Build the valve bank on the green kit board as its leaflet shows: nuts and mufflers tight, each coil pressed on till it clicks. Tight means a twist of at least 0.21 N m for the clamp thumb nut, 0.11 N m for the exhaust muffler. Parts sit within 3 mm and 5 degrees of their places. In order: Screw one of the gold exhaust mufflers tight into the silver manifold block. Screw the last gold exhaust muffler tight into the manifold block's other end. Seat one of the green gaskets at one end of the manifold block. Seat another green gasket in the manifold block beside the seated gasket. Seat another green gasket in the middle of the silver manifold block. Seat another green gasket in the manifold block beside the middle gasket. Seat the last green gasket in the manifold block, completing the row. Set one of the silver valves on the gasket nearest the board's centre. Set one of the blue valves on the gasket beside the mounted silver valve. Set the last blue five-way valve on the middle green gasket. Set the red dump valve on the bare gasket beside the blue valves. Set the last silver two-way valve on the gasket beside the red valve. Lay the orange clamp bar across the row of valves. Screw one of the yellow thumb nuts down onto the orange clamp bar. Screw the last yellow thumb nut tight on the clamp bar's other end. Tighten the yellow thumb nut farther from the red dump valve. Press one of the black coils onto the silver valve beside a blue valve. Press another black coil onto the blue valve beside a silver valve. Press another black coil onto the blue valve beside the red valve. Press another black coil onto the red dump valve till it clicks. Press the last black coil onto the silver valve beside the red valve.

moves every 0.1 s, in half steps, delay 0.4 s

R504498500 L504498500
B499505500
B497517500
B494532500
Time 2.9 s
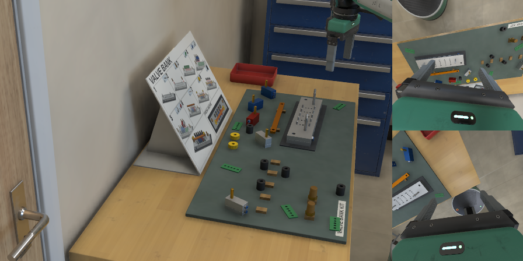C527 R627648744500600500558500582110e701619796 L601639635499600500443499418110e653597558

B491543500
B490546500
B492542500
B494531501
B497515500
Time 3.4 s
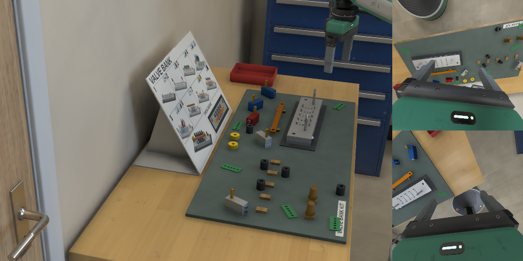C527 R624648737500600500558500582110e698619789 L597639627499600499443499418110e650597552

hold
R507498508
hold
hold
hold
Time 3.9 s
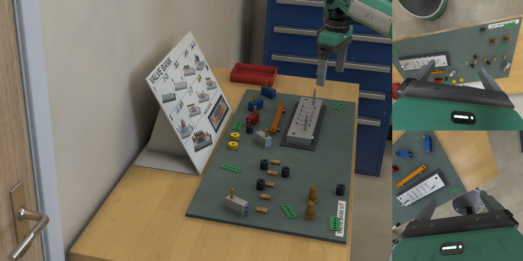C527 R616648720500600501558499582110e691619773 L590639611500600500443500418110e643596535

hold
hold
hold
R503498499 L501498498
L499500493500496500500
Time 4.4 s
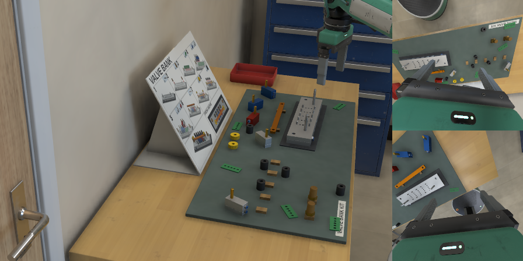C527 R616648720500600500558500582110e690619772 L590639611500600500443500418110e643597535

L496502486500490500500e504500497
L495502481501486503500e506500497
L490502476501480503500e511498492
L489504471499476502500e511498492
L486508463499472502500e512502491
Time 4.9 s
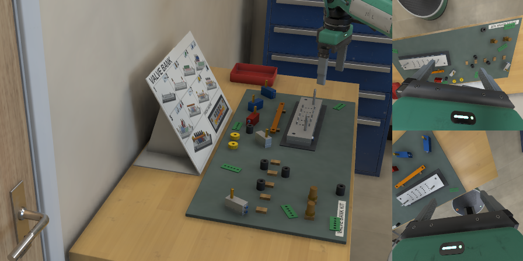C527 R617648721500600500558500582110e690619772 L590639611500600500444499417110e643597535

L483510456501468503500e517506486
L482512451501464503500e517508486
L484516447499462502500e517510486
L485520446499460502500e518514485
L484522443501458503500e519520483
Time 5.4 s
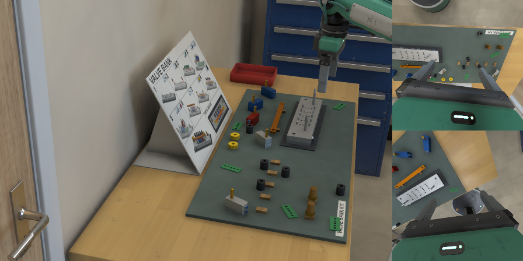C527 R617648721500600500558500582110e690619773 L586641603498600500464499407110e646598532

L485526441501458503500e516524484
L487528442500458500500e513528484
L490532444500458500500e512528486
L491534447500458500500e512530486
L493536448500460500500e512532486
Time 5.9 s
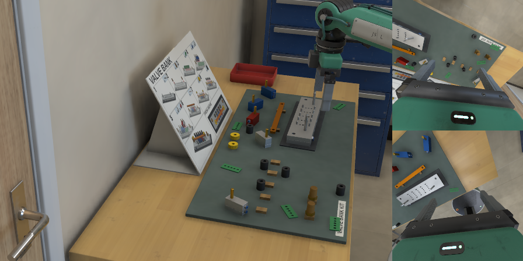C527 R617648721500600500558500582110e690619773 L581647588496600500500500400110e652601528

L494536453501462498500e505530491
L497536457501464498500e508530490
L498534462500468500500e504528493
L498532467500472500500e503524495
L499530472499476497500e499520497
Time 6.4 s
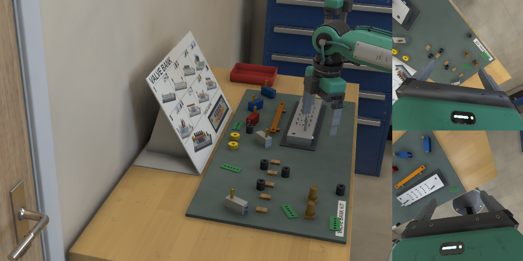C527 R617648721500600500558500582110e690619773 L577657573497600500537501407110e657607523

L502526476499478497500e499520497
L501520482500482500500e502518497
L502514488500488500500e498514499
L503508490500492500500e495510502
L502504497
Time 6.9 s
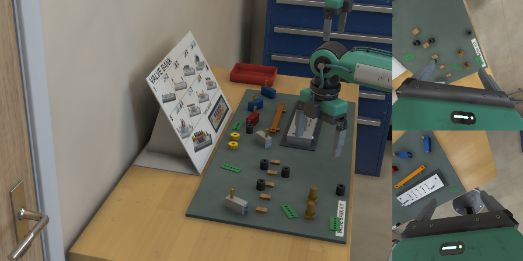C527 R617648721500600500558500582110e690619773 L576666563499600500561500421110e660613521

L503500499500498500500
hold
hold
hold
hold
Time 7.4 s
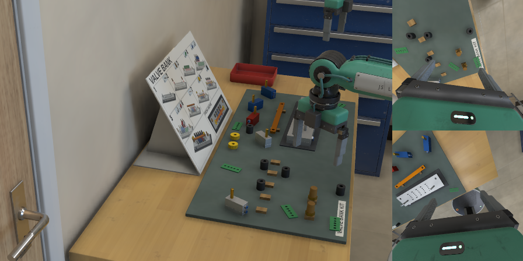C527 R617648721500600500558500582110e690619773 L576670561499600500568501426110e661616521

L504494500
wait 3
R502508517e507492508 L504512500500500500460
R499518538e515480518 L504530500500500500460
R496534573e531478535 L504556500499500502460
R495546600e534496542 L503574502499500502460e491504504
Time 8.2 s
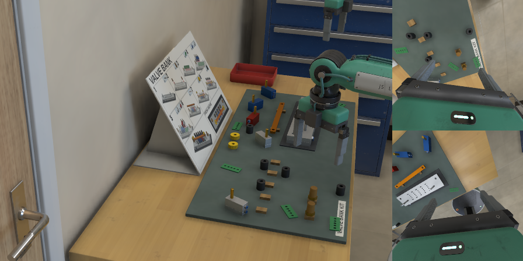C527 R617648721500600500558500582110e690619773 L577669561500600500568500427110e661616520

R493554615 L503572502500500500473
R492558617 L503558502
R492554612 L501534498
R495554603 L503516499
R498546574 L504504500
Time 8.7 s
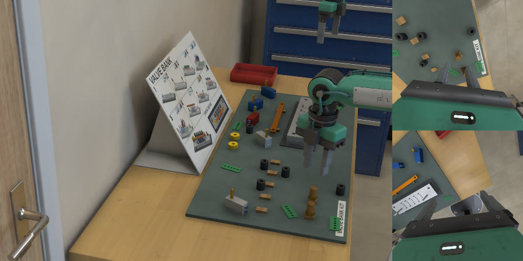C527 R615657738500600500558500582110e696615780 L577683561499600500568500427033e660615521

R500534541
R501520514
hold
R502500501
L502498501
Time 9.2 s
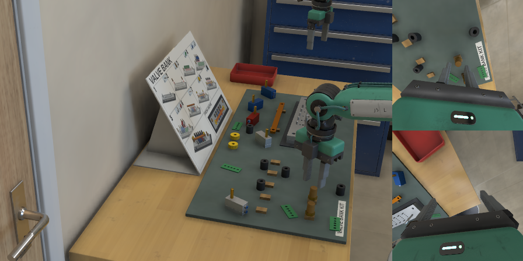C527 R613670762500600500558500582110e703623787 L577690561500600500568500427033e659616521

hold
hold
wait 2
R505496498
R505494498
hold
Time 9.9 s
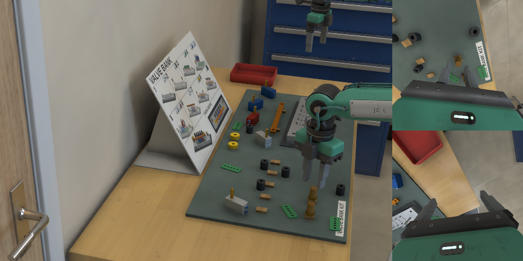C527 R613673764500600500558500582110e703625787 L577690561500600500568500427033e659616521

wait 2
L504504500
L504512500
L504526500
L504534500
L504530500
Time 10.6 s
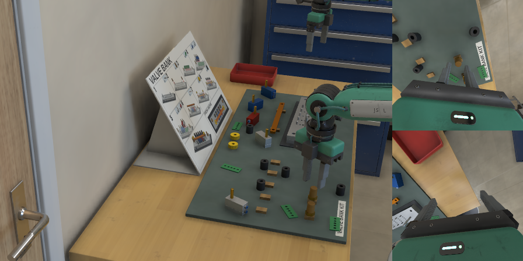C527 R613673763500600500558500582110e703624788 L577690561500600500568500427033e659616521

L504520500
L503508502
hold
hold
hold
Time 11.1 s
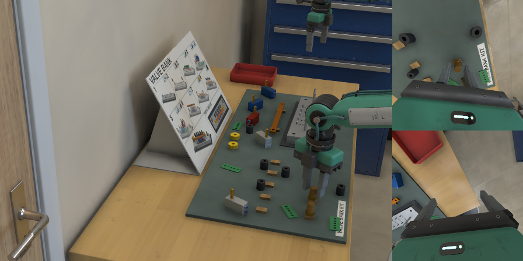C527 R613673763500600500558500582110e703624788 L577697561500600500568500427033e658616522

L503498499500500500467
hold
hold
hold
L502492501
L502484501
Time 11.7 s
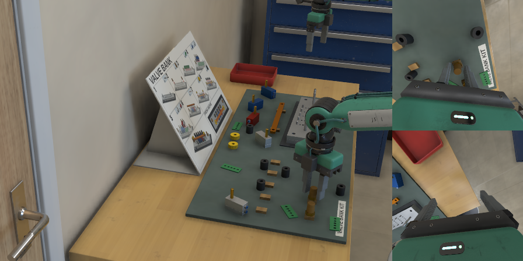C527 R613673763500600500558500582110e703624788 L577699561500600500568500426023e658616522

L502472501
L503458499
L503460499
hold
L502492501
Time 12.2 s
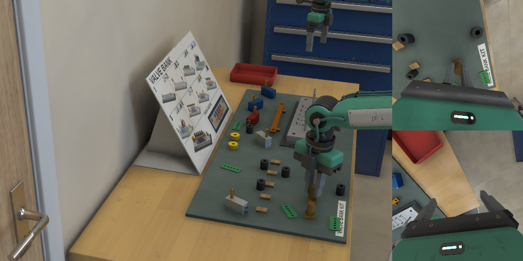C527 R613673763500600500558500582110e703624788 L577697561500600500568500427017e658616522

hold
hold
L504496518500496500500
L504492539500488500500
L502490570500480500500
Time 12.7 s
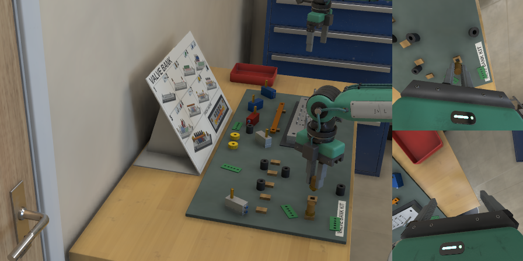C527 R613673763500600500558500582110e703624788 L577691561500600500568500426017e659616521

L502490595500474500500
L501492608500468500500
L501492613500468500500
L501492613500468500500
L504490612500468500500
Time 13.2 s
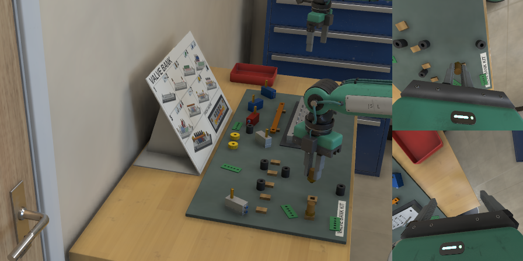C527 R613672763500600500558500582110e703624788 L577690571500600500575500434017e656617522

L504490612502466501500
L501490613502466501500
L501492613500468500500
L502492611500468500500e430532571
L503494609500468500500
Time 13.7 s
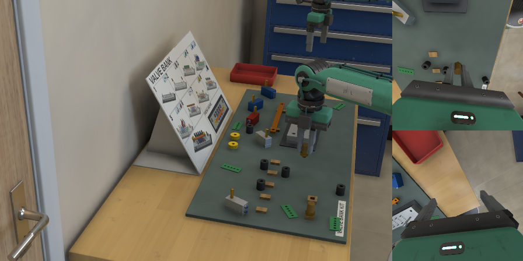C527 R613673763500600500558500582110e703624788 L577688601500600500591500459017e641626531

L503494602501470503500
L503506573500480500500
L503512540500488500500
L503510515
L503504504
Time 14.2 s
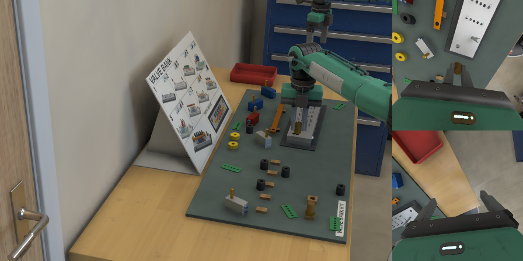C527 R613673763500600500558500582110e703624788 L576687631500600500599500488017e623635548

hold
hold
hold
hold
hold
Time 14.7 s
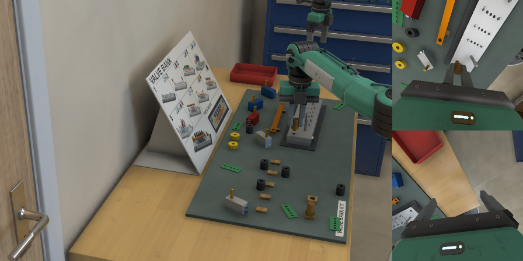C527 R613672763500600500558500582110e703624788 L576690639500600500600500496017e618638556

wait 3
L502500501
L501504503
L501510503
L502514501499500502500
L502510501
L503506502
L502502501500500500500
hold
